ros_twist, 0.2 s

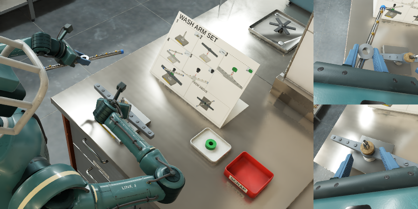R 486 52 145, 62 42 -67, 55 -84 -2, 66. L 506 282 198, 72 -9 -69, -13 -99 0, 35. Base. Camera -105 -645 1202, 50 43 -75, 72 -69 7

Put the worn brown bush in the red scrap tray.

right_twist: {linear: {x: 0.056, y: 0.029, z: -0.060}, angular: {x: 0.03, y: -0.03, z: 0.00}}
right_gripper: {position: 0.060}
left_twist: {linear: {x: 0.000, y: 0.000, z: 0.000}, angular: {x: 0.00, y: 0.00, z: 0.00}}
left_gripper: {position: 0.022}
cmd_vel: {linear: {x: 0.000, y: 0.000}, angular: {z: 0.00}}
